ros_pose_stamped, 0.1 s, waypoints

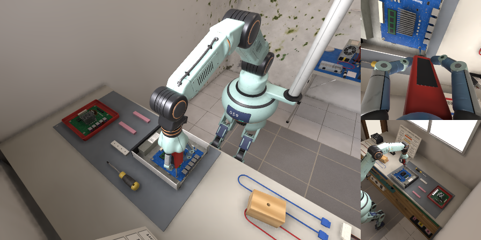R 601 -19 155, 1 3 -100, 26 96 3, 42, tips 0 -26 145, 27 16 146, -25 15 145. Base. Camera 848 213 703, -54 -44 -72, -61 79 -3
pose: {position: {x: 0.6009, y: -0.0191, z: 0.1551}, orientation: {x: 0.134, y: 0.991, z: 0.017, w: 0.001}}
gripper: {position: 0.0415}
thumb: {thumb_x: 0.0000, thumb_y: -0.0259, thumb_z: 0.1451}
index: {index_x: 0.0269, index_y: 0.0164, index_z: 0.1461}
middle: {middle_x: -0.0246, middle_y: 0.0150, middle_z: 0.1455}
base: {forward: 0.0000, left: 0.0000, turn_left: 0.000}

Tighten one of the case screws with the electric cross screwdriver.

pose: {position: {x: 0.6003, y: -0.0199, z: 0.1497}, orientation: {x: 0.130, y: 0.991, z: 0.011, w: -0.002}}
gripper: {position: 0.0274}
thumb: {thumb_x: 0.0010, thumb_y: -0.0074, thumb_z: 0.1374}
index: {index_x: -0.0015, index_y: -0.0006, index_z: 0.1314}
middle: {middle_x: -0.0015, middle_y: 0.0036, middle_z: 0.1345}
base: {forward: -0.0003, left: 0.0002, turn_left: 0.000}
